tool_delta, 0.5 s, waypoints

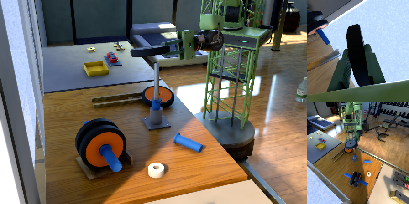R 39 353 1165, -81 -2 -58, -13 -97 20, 26. Base. Camera 664, 0 44 90, 100 -1 0

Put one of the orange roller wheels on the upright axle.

R529473493503504473474 B500500500
